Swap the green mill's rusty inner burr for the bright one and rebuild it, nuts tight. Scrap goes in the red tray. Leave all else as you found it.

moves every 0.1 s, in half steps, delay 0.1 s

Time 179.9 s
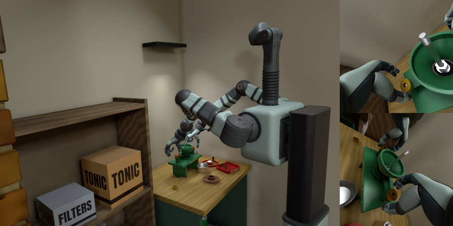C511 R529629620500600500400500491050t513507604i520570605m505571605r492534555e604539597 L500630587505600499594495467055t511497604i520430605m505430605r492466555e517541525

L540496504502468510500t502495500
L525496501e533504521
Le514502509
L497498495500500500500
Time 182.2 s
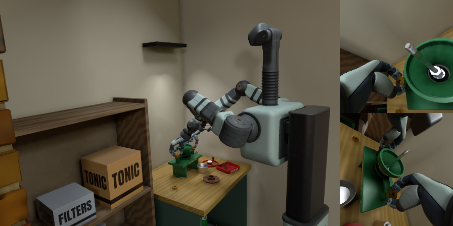C511 R529629620500600500400500491021t513522604i520555605m506556605r492534553e604539597 L505630587500600500599500484021t513478604i520446605m506444605r492466553e526543532

R502498498500508500500t501517495i499492498m499491497r500500498 L502498498500508500500r500500498
R502498498500524500500t501517495i499491498m500490497r500500498 L502498498500524500500r500500498
R502498498500542500500t502517495r500500498 L502498498500542500500
R502498498500560500500t503519494i499490497m500489496r500500498e495482487 L501500496500560500500t500480494i498510497m500511496r500500498
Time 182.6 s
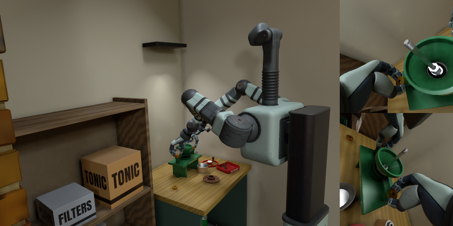C511 R529629620500600500400500503020t511522604i520555605m505556605r492534551e604538596 L505630587500600500596500473020t514478604i520446605m505445605r492466550e524541530

R502498498502568500500t505522493i498489497m500487495r500500498 L501500496500568498500t499477492i498512496m500512495r500500498
R502498500502566500500t507524491i498489496m499485494r500501498 L501500496500566498500t498475491i498513496m500512495
R502498500500550500500t509525491i497489496m499484493 L502500498500548500500t496475490i498514495r500499499
R504498501500524500500t512525490 L503500497500522500500
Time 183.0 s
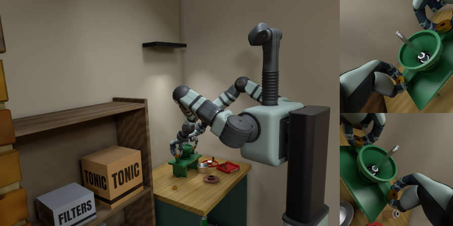C511 R529629620499600500412500548019t506523603i521553605m506556606r492535548e601533592 L505630587500600501573500432018t519477604i521446605m504447605r492466548e514536520

Rr500501499 Lt493476490m501512495r500499499
Rt514526490
R504498501 Lt492476491r499499499
Rt507513497i499494498m499492497 Lt495487497i498507498m500506498
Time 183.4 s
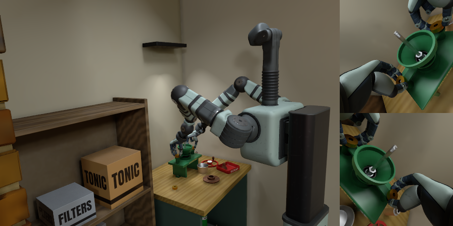C511 R529629620499600500415499553019t507523603i520553605m506556605r492536547e600533591 L505630587500600500570500428018t519477604i521446605m505446605r492465548e513535518

R504496501t499500500i500499500m500499500 L504498499t501500500i499500500m499500500r500500501
Rt499500500i500501500m500501500r500499501 Lt501500500i500499500r501501501
Rt499499500 Lt501500500m500499500
Ri499501500m500501500 Lt500500499i500499500
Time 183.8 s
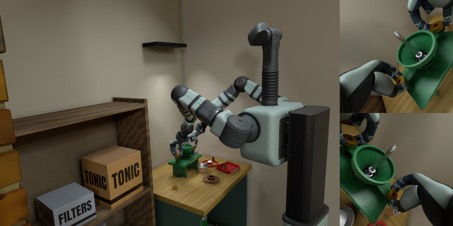C511 R529629620499600500416500554022t506521604i521555605m506558606r492535547e600533591 L505630587500600500569500428021t520478604i521444605m504445605r492465548e513535518

Rt500499500 Lt500501500m500499500
R502496500t500496500i500504500m500505500 L502496498t499505500i500495500m500495500
R502492498t503492500i499509499m500507499r500499503 L502492498t496508500i500491499m501490499r500501503
R502484498t505493501i499511500r500499505 L502484498t495511500i500489500m501487499r500501505
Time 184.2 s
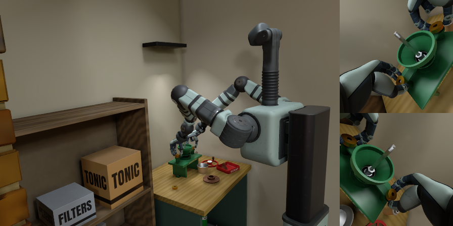C511 R529629620500600500416500554027t506519604i521558605m506561606r492535548e600533591 L505630587500600500569500428027t519481604i521441605m504442605r492465548e513535518

R502476498i499507500 L502476498t495511500i499489500m501488500
R506476507t504498501i500502501m499501500r500500504 L507464496500502500500r499500504
R514484526500502500500r500500503 L519448492500508500500t498504500r499500503
R522506546500504500500 L542446485500512500500
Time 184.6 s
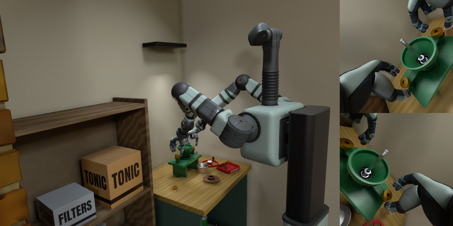C511 R530624622500600500416500554040t511513605i520566605m506565605r492534554e602530590 L506624587500600500568500427051t514492604i520429605m505429605r492466554e513532516

R525538556500506500500 L569464477500514500500
R527560558500506500500 L586486473498516502500t499500500e518480500
R524564552500504500500 L590508472498516502500
R520552543500504500500 L586526471500514500500
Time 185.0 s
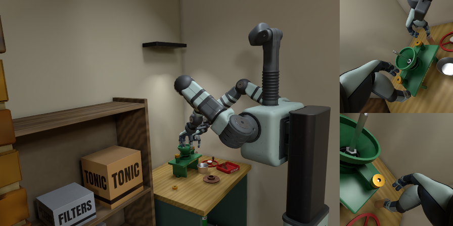C511 R535633634500600500418500557040t512513605i520566606m505565605r492534555e603537596 L521617582499600500559500419052t513493604i520429605m505428605r491467555e517524513

R512534526 L582538472500514498500
R507518513 L579548470500516500500
L572556472500516500500
L562564476500516500500
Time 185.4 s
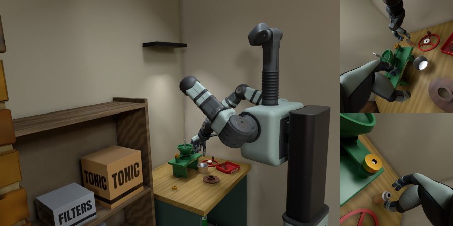C511 R537640640500600500419500558040t512513605i520566606m505565605r492534555e603544599 L539627576499600500550500413052t513493604i520429605m505428605r491467555e523526520

L555576480500516500500
L542578485500514500500
L528578490500514500500e501568534
L519568492500512498500
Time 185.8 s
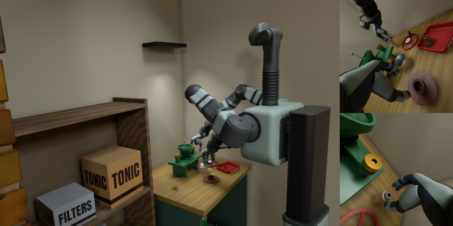C511 R537640640500600500419500558040t512513605i520566606m505565605r492534555e603545599 L550643573499600500540500408052t513493604i520429605m505428605r491467555e528536530

L507548494500508498500
L501526496
L502508498500502500500
R502498498
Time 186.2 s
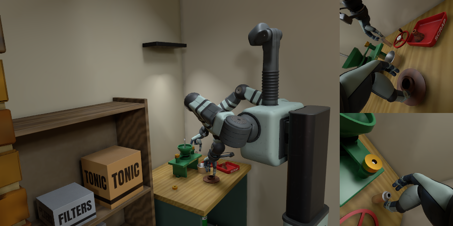C511 R537640640500600500419500558040t512513605i520566606m505565605r492534555e603544599 L552653572500600500535500406052t513493604i520429605m505428605r491467555e527546534

hold
hold
R500508498
R501516496
R501526496
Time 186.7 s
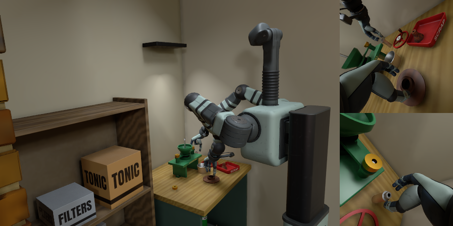C511 R537641640500600500419500558040t512513605i520566606m505565605r492534555e603545599 L552653572500600500534500406052t513493604i520429605m505428605r491467555e527546534

R500532498
R500528498
R499520496
R501510496
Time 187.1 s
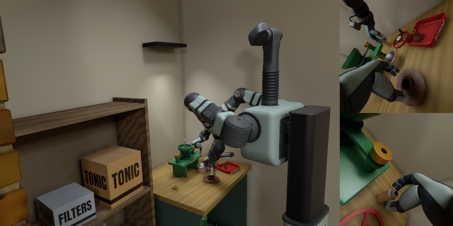C511 R537648640500600500419500558040t512513605i520566606m505565605r492534555e602550600 L552653572500600500535500406052t513493604i520429605m505428605r491467555e527546534

R501502496
hold
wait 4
R499496496
hold
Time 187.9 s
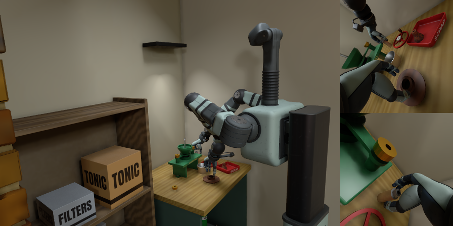C511 R537649639500600500419500558040t512513605i520566606m505565605r492534555e601551600 L552653572500600500535500406052t513493604i520429605m505428605r491467555e527546534

hold
hold
Rt500504500i500496500m500497500
Rt500506500i500494500m500495500
hold
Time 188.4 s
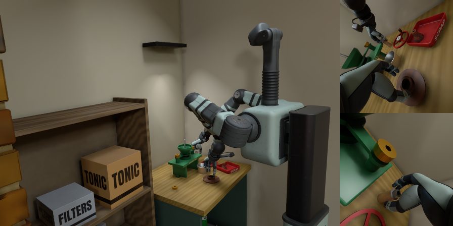C511 R537649639500600500419500558037t512514605i520564606m505564605r492534555e601551600 L552653572500600500535500406052t513493604i520429605m505428605r491467555e527546534

Rt500506500i500494500m500495500
Rt500505500i500494500m500495500
Rt500505500i500494500m500495500
Rt500506500i500494500m500495500
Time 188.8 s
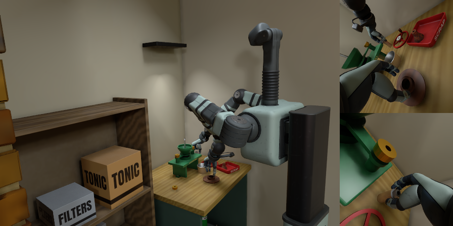C511 R537649639500600500419500558024t512521605i520557606m505558605r492534555e601551600 L552653572500600500535500406052t513493604i520429605m505428605r491467555e527546534

Rt500500499i500494499m500495500
Rt500503499i500498499m500499500
Rt501511497i499495498m500497498
Rt502521494i498493498m500494497r500500498
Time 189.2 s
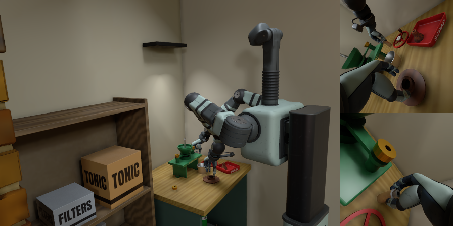C511 R537649639500600500419500558021t512521605i520553605m505555606r492534555e601551600 L552653572500600500535500406052t513493604i520429605m505428605r491467555e527546534

Rt503525492i498489497m500491496
Rt503523492r500500497
Ri498488496
R500492498r500500498
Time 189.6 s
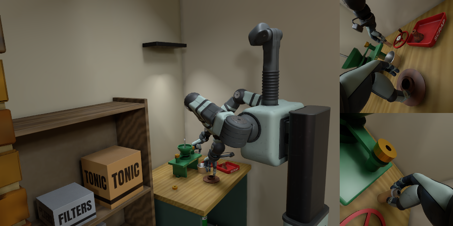C511 R537649639500600500419500558018t512524604i520554606m505555605r492534553e601551600 L552653572500600500535500406052t513493604i520429605m505428605r491467555e527546534

R500480498r500500498
R500462498
R501442496500498500500r500500498
R498422492502496500500 L501498496
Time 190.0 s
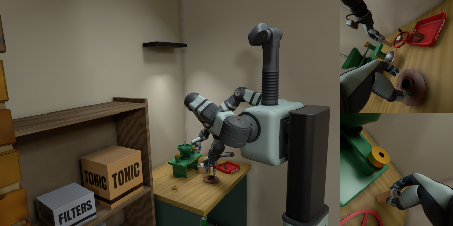C511 R537644639500600500419500558018t512524604i520554606m505555605r492534550e602548599 L552653572500600499535499406052t513493604i520429605m505428605r491467555e527546534

R495408489502494500500r500500498e518446490
R492402481500492500500
R491402477500494500500
R485404470500494500500t503521493r500501499
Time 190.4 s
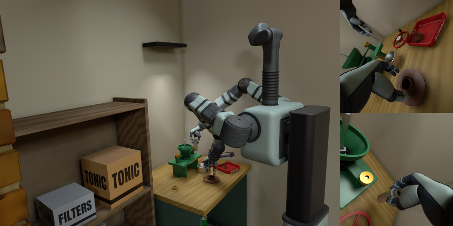C511 R535624637500600500416500554018t512524604i520554606m505555605r492534548e606535597 L552653572500600500535500406052t513493604i520429605m505428605r491467555e527546534

R480406463500492500500
R476412456500492500500
R472418449500494500500
R471424441500494498500r499501499
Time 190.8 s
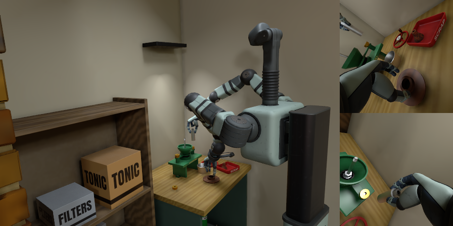C511 R531605629499600500413499549018t513524605i520554606m505555605r492535548e609523590 L552653572500600499535499406052t513493604i520429605m505428605r491467555e527546534

R467430435500494500500
R462440429500492500500
R459454423500492500500
R460476429500494500500
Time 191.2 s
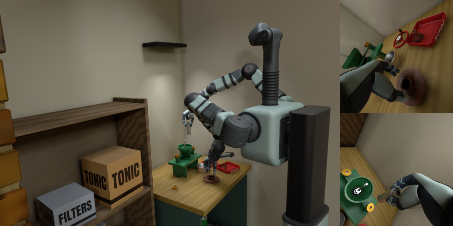C511 R523591614500600500411500545018t513524605i520554606m505555605r491536547e607515581 L552653572500600500535500406052t513493604i520429605m505428605r491467555e527546533

R469506443500494500500
R481520461
R492518483
R501508496
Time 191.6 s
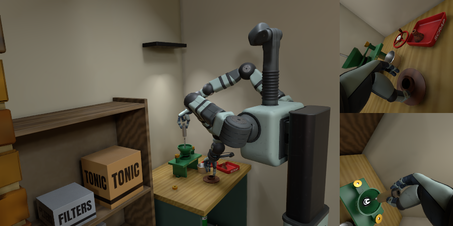C511 R516592604500600500409500542018t513524605i520554606m505555605r491536547e602515575 L552653572500600500535500406052t513493604i520429605m505428605r491467555e527546533

R504502499
hold
hold
hold
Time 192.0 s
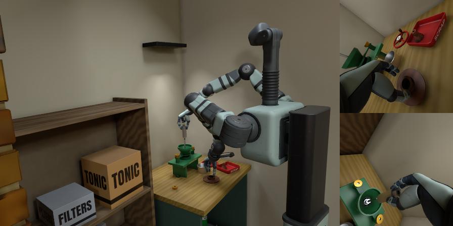C511 R517593604500600500409500542018t513524605i520554606m505555605r491536547e602515576 L552653572500600500535500406052t513493604i520429605m505428605r491467555e527546533

R499500496 L502510498
R499504496 L501522496
R502510498 L501526496
R502514498 L502524498
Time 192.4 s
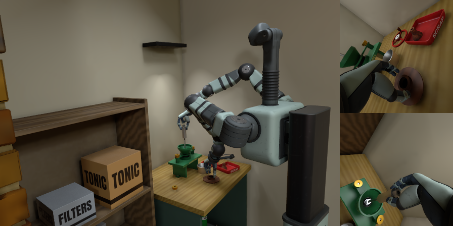C511 R516594604500600500409500542018t513524605i520554606m505555605r491536547e602515576 L552656572500600500534500406052t513493604i520429605m505428605r491467555e527548534

R502516498 L502514498
R502518498 L502504498
R502516498
R502512498
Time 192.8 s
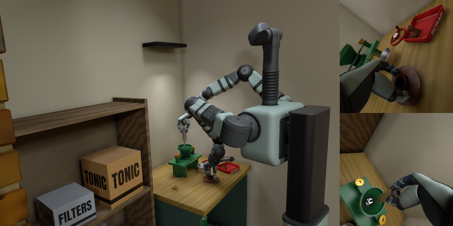C511 R516599604500600500409500542018t513524605i520554606m505555605r491536547e600517577 L552659572500600500535500406052t513493604i520429605m505428605r491467555e527551535

R502506498
hold
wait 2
R502498498
R502502498
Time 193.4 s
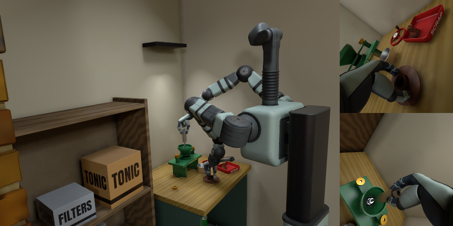C511 R516600604500600500409500542018t513524605i520554606m505555605r491536547e600518577 L552659572500600500535500406052t513493604i520429605m505428605r491467555e527551535

R502520498
R502540498
R502558498
R500562498t501521493
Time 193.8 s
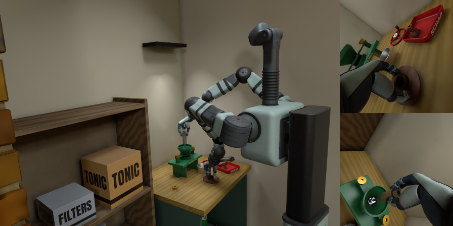C511 R516605604500600500409500542018t513524605i520554606m505555605r491536547e598520578 L552659571500600500535500406052t513493604i520429605m505428605r491467555e527551535

R502552498
R502536498
R502526498
R500516498
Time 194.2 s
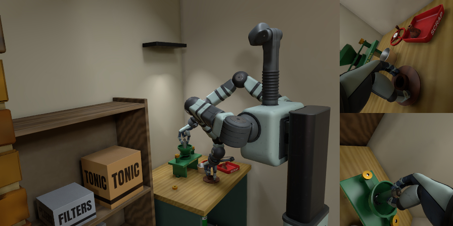C511 R516617604500600500409500542018t512523605i520553606m505555605r491536547e595526580 L552659572500600500535500406052t513493604i520429605m505428605r491467555e527551535

R502508498
hold
Rt504522492
hold
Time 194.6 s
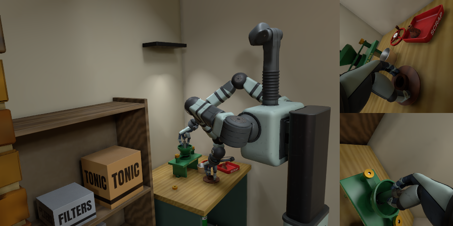C511 R516619604500600500409500542018t511523605i520553605m505555605r491536547e594527581 L552659571500600500535500406052t513493604i520429605m505428605r491467555e527551535

Rt503517495i499492497m499493497 Lt500497500i500502500m501502500
Rt501506499i500497499m500498499 Lt500494500i500505500m501505500
R502500500t499500500i500501500m500501500 Lm500505500
Rt499499500 Lt500495500i500505500m500505500
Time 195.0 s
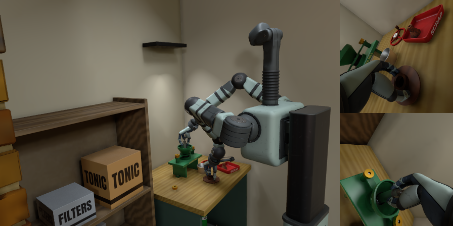C511 R516619604500600500409500542018t511523605i520553605m505555605r491536547e594527581 L552659571500600500535500406048t513491604i520430605m506430605r491467555e527551535

Ri499501500m500501500 Lt500496500i500505500m500505500
R502500498t500499500m500501500 Lt500496500i500505500m500505500
R502496498t500498500i500503500m500503500 Lt500496500i500505500m500505500
R502484498t501494499i500508500m500507500r500499502 Lt500499500i500501500m500501500
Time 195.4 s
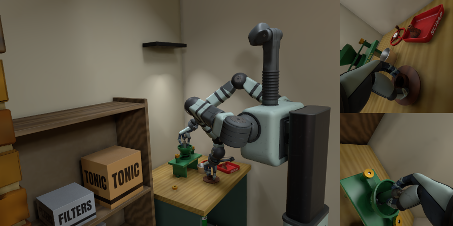C511 R516619604500600500409500542022t511521605i520555605m505557605r491536547e594527581 L552659572500600500535500406038t513486604i520436605m505436605r491467555e527551535

R502468500t501491499i500511499m500510500r501498505 L502496498t500491499i500503500m500504499r500500499
R509448502500504500500t501490500i500511500m500511501r501498506 L502486498t501483497i499506499m500507498r500500498
R518436508500510500500t501493500m500507500r501499505 L502474498t502478495i499510498m500510497
R544456523500514500500t501497500m500503500r500500504e537474510 L500454500502498502500r500500497
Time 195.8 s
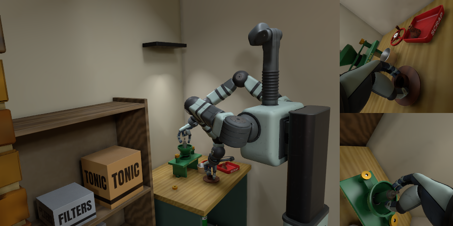C511 R517613604500600500410500543040t512513604i520565605m505566605r492534551e596523580 L552658572500600499535499406036t513485604i520437606m505436606r491466554e527550535

R566490541500514500500 L497434503502494502500t501479495i499512498m499512497
R574524547500514500500 L490418512500492500500r500500498
R574548547500516500500r500500501 L481408518498492500500r500500498
R566562541500516500500 L474408522500492500500r500500498
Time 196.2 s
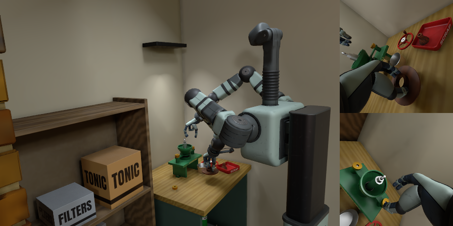C511 R529610612500600500415500552046t512510604i520568605m505569605r492534555e605519583 L551644573500600500538501407034t513484604i520438606m505437606r491466552e528539531

R559566536500516500500 L467410528500492500500e480448455
R557572535502514500500 L462414531500492500500t502478494m500511496r500499498
R557576535502514500500 L459416536500492500500
R554576531500516500500 L458420540500492500500
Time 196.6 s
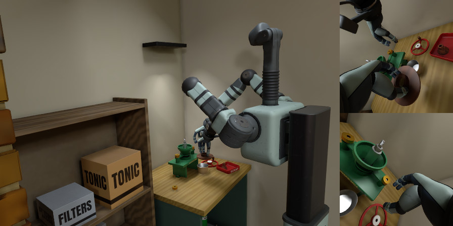C511 R543625621500600500422500562046t512510604i520568605m505569605r492534555e609525591 L543624579500600500543500410034t513484604i520438606m505437606r491466549e524526521

R552576530500516500500 L456422542500490500500r500499499
R547578527500514500500 L453428545500490500500
R538574522500514500500 L447432546500492500500
R523556513500510500500 L441440550502492500500t501478495r500499499
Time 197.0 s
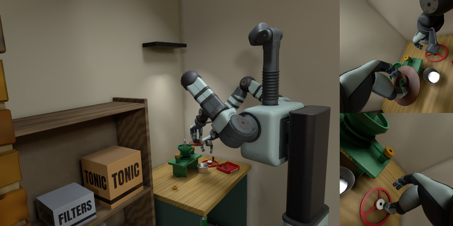C511 R554642628500600500429500571046t513510604i520568605m505569605r492534555e610535599 L533608589500600500549500413034t513484604i520438606m505437605r491465548e524520515

R511536506500506500500 L438452554502492500500
R504516499 L445490547500492502500
L455524538500492502500
L476542522
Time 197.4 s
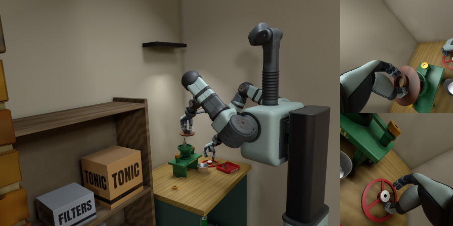C511 R558651630500600499433500574046t513510604i520568605m505569605r492534555e609542601 L520599601500600500555500416034t513484604i520438606m505437605r491464547e525521517

L491540506
L499524496
hold
hold
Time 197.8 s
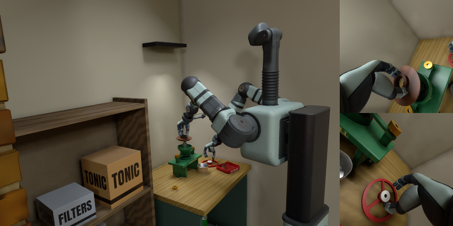C511 R558651630500600499433500574046t513510604i520568605m505569605r492534555e609542601 L517607604499600500556500417034t513485605i520438606m505437605r491464547e524526521

hold
R500508498 L504502499
R500518498 L506506499
R500528498 L504514499
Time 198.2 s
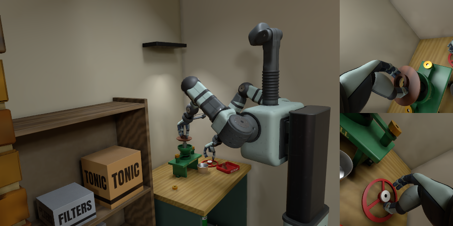C511 R558652630500600499433500574046t513510604i520568605m505569605r492534555e608543601 L517607604499600500556500417034t513485605i520438606m505437605r491464547e524526521

R502532498 L502520498
R502528498 L500524498
R500520498 L499528496e490524510
R499512496 L501530496
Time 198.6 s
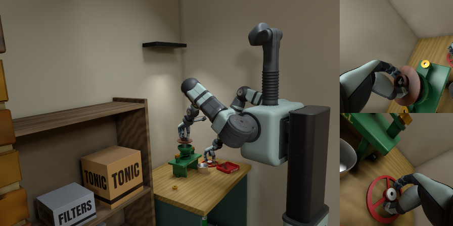C511 R558659630500600499433500574046t513510604i520568605m505569605r492534555e607548602 L518612604499600500556500417034t513485605i520438606m505437605r491464547e524529523

L501530496
L501524496
L500516498
L500508498
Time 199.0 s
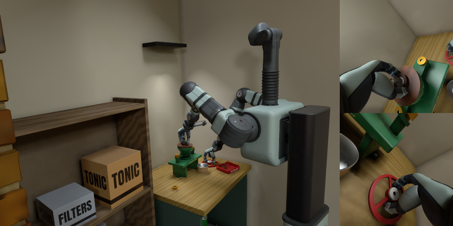C511 R558660630500600500433500574046t513510604i520568605m505569605r492534555e606550602 L518618604499600500556500417034t513485605i520438606m505437605r491464547e522533525

L502502498
hold
hold
Rt500502500i500498500m500498500 Lt500483496i499508498m500508498
Rt500505500i500495500m500495500 L499500496t500494499i500503499m500503499
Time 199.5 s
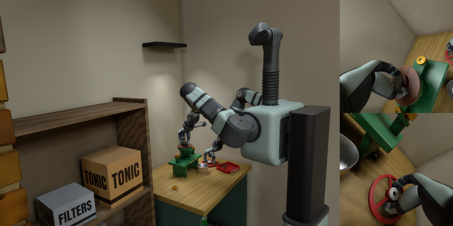C511 R558660630500600500433500574046t513510604i520568605m505569605r492534555e606550602 L518619604499600500556500417034t513484605i520438606m505437605r491464547e522533525

Rt500505500 Lt500501500i500499500m500499500
Rt500505500i500495500m500495500
Rt500504500i500495500m500495500 L502498498t500501500i500499500m500499500
Rt500504500i500494500m500495500 Li500499500m500499500
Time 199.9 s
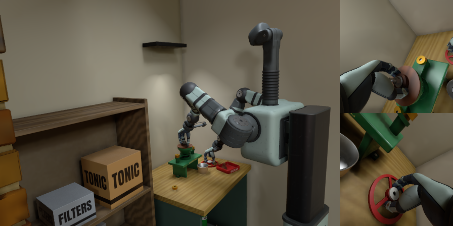C511 R558660630500600500433500574037t512514604i520564605m505564605r492534555e606550602 L517619604499600500556500417038t513487605i520437606m505436605r491464547e522533525

Ri500499500m500495500 L502488498t500502500i500497500m500497500
Rt501504500m500495500 L501474496t500506500i500493500m500494500r500501502
Rt501504500m500495500 L497452488t500507500i500492500m500493500r500502505
Rt501504500m500495500 L492438475t500505500m500495500r500502506
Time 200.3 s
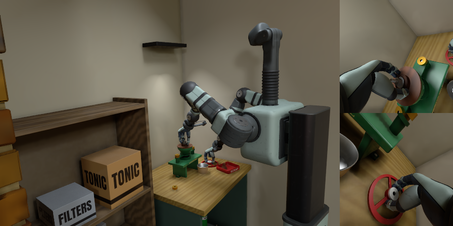C511 R558660630500600499433500574030t512517604i520561606m505558605r492534555e606550602 L518617604499600500556500417043t513489605i520434606m505433605r491464547e523532524

Rt501500500i500499500m500499500 L483450449m500498500r500501505
Rt501512497i499493498m500494497r500500499 L477478421r500500504
Rt502525492i499486496m500488494r500500497 L472508410
R500496498t503528490i499485496m499486494 L471534412500500498500
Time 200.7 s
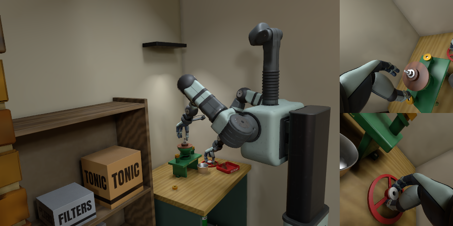C511 R558660630500600500433500574027t512519604i520560605m505557606r492534555e606550602 L514607594499600500556501417053t512493605i520428606m505428605r491466554e518523514

R500486498t502522493i499490498m499489496 L473550416e447518454
R500472500t502524492i498489497m499488495r500500498 L477556421
R500452500t503527490i498487496m500486494r500500498 L477562425
R502434498t503529489i498485496m500484493r500500498 L478566427
